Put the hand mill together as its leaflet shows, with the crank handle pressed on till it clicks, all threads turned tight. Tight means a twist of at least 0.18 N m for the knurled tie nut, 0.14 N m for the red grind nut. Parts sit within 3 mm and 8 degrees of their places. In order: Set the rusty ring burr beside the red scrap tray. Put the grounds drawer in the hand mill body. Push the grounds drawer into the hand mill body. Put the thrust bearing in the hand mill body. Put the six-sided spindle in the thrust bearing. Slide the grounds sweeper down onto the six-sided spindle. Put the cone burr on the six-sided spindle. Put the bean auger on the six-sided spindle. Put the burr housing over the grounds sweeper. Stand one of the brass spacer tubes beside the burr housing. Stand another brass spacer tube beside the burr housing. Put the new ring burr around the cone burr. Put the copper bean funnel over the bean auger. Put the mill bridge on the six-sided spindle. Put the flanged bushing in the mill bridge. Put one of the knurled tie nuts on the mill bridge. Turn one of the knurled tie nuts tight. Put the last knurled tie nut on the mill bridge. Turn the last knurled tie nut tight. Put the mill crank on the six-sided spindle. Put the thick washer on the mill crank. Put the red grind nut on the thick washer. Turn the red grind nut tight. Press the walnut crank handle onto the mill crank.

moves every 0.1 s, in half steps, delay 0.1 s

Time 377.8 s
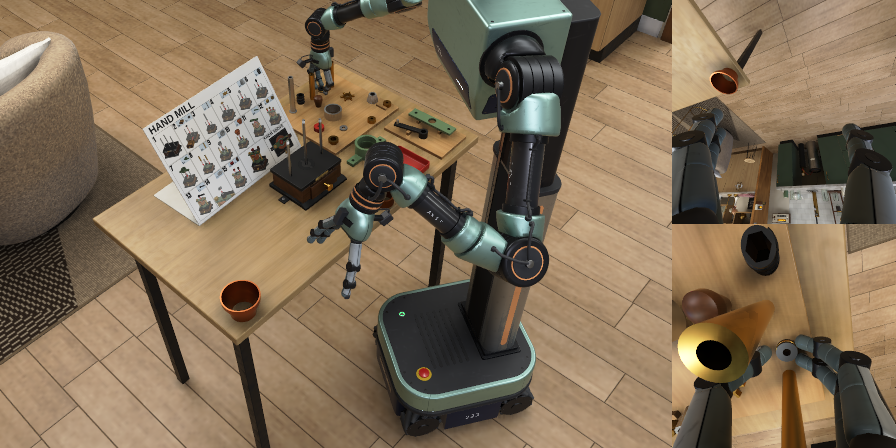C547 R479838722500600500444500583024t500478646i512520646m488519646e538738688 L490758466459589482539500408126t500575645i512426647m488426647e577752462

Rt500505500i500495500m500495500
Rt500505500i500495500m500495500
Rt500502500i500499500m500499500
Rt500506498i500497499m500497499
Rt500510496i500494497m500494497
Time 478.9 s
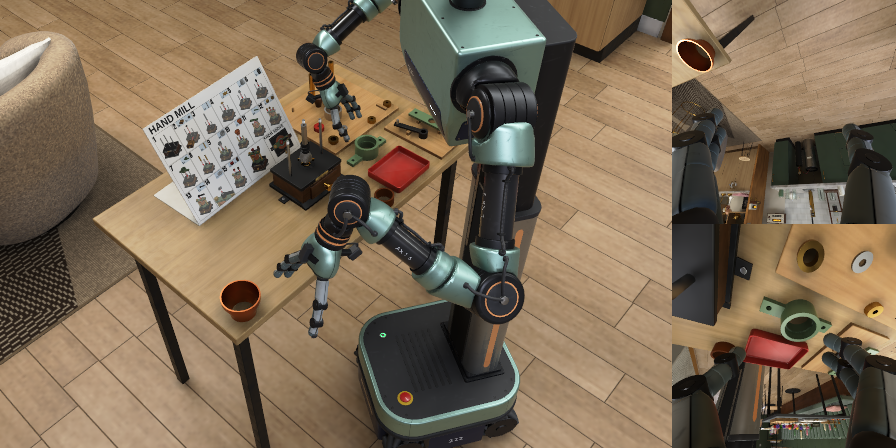C547 R502816644544589487530499595085t500448645i512551646m488551647e537721680 L474758445459589481541500409126t500575645i512426647m488426647e562752442

R533534520494534489500
R528530517496530491500
R524528515494526492500
R518522511495520494500
R512518506498514497500
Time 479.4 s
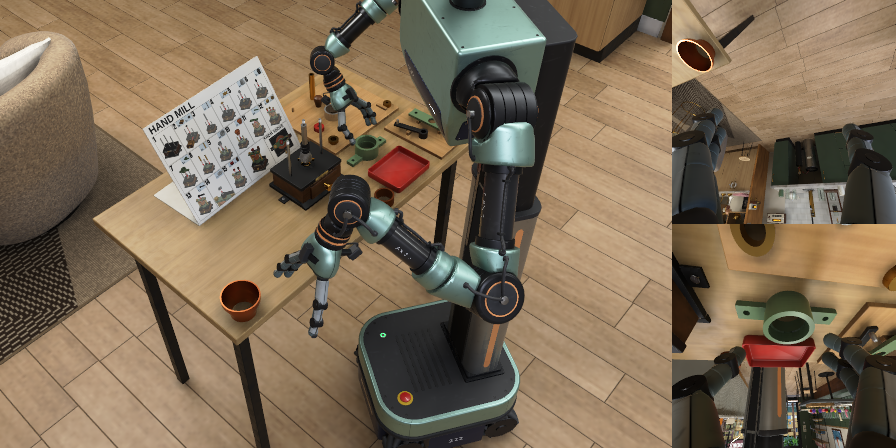C547 R509824648546584471554500584085t500448645i512551646m488551647e541723679 L474758445459589481541500409126t500575645i512426647m488426647e562752442

R507510502499508498500
hold
hold
hold
hold
R502516499
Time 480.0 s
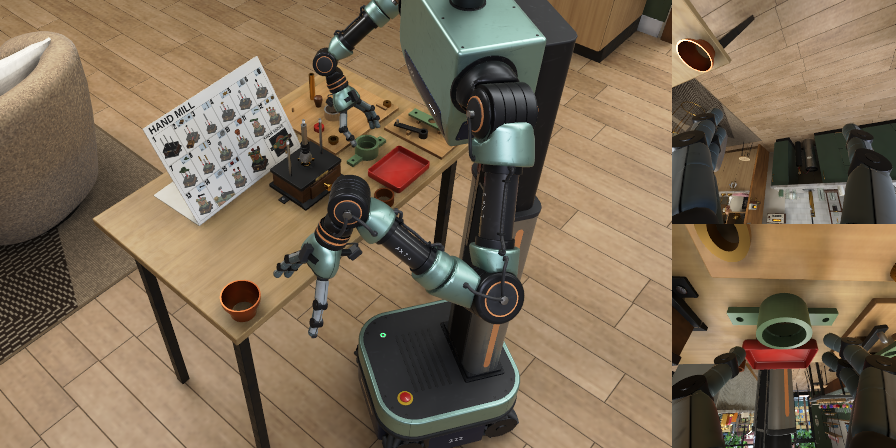C547 R511827649545582465562500579085t500448645i512551646m488551647e543725678 L474758445459589481541500409126t500575645i512426647m488426647e562752442

R503532498
R505536496
R503532498t500507500i500495500m500496500
R502526499t500508500i500494500m500495500
R500518500t500506500i500494500m500495500
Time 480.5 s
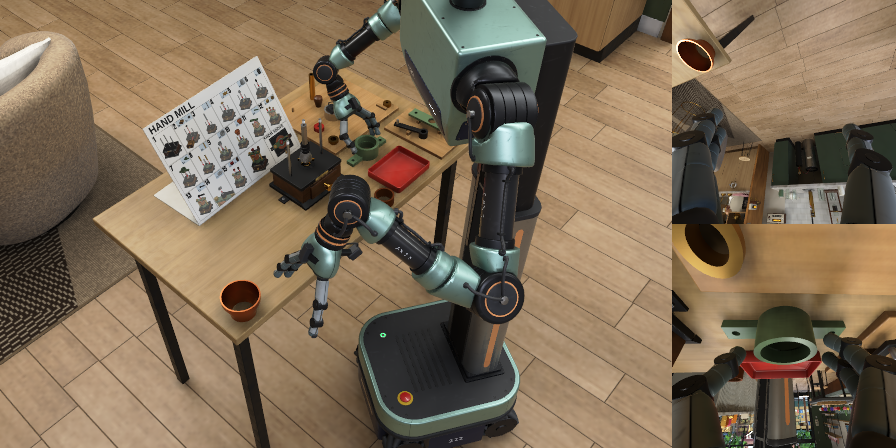C547 R511834649545582464562500579085t500448645i512551646m488551647e545735672 L474758445459589481541500409126t500575645i512426647m488426647e562752442

Rt500501500i500494500m500495500
R502502499i500494500m500495500
Rt500501500i500495500m500495500
Rt500502500i500495500m500500501
Rt500505500i500495500m500501500
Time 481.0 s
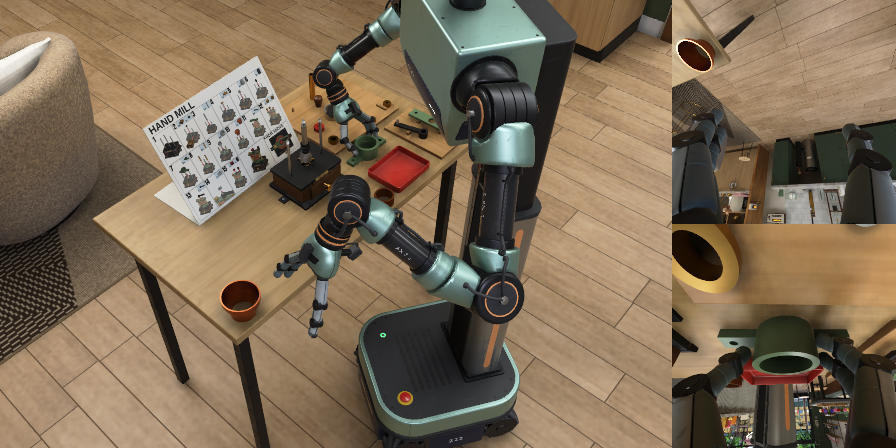C547 R511837649545582465562500579071t500455645i512541646m488544646e545737670 L474758445459589481541500409126t500575645i512426647m488426647e562752442

Rt500505500i500499500
R503498500500498500500t500505500
Rt500511499i500491500m500491500
Rt500523495i500480497m500481498
Rt500533491i500471494m500473496
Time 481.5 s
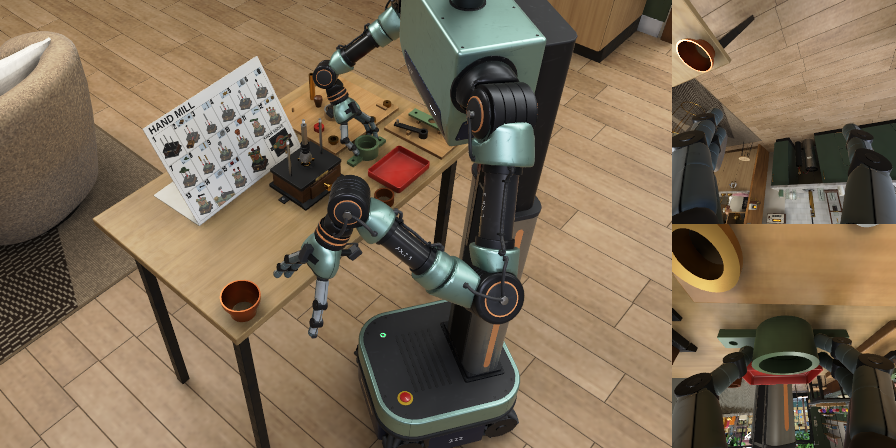C547 R511837649546582465561500579065t500459645i512540646m488543647e545737670 L474758445459589481541500409126t500575645i512426647m488426647e562752442

R502498499
Rt500534490i500471493m500473495
hold
R502496499
R501486502
R501476502
R501472502
